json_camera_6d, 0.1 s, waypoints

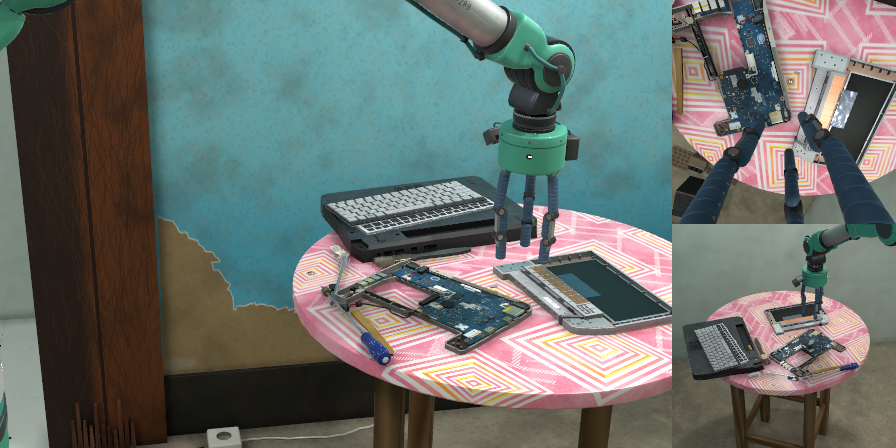R 293 37 1749, -1 92 40, 24 -38 89, 60. Camera 821, 1 -92 -39
{"arm": {"position": [0.293, 0.037, 1.749], "rotation": [-0.971, -0.104, 0.214, 0.238, -0.382, 0.893], "gripper": 0.060}}

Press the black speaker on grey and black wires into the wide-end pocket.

{"arm": {"position": [0.293, 0.034, 1.745], "rotation": [-0.971, -0.102, 0.214, 0.237, -0.377, 0.895], "gripper": 0.060}}
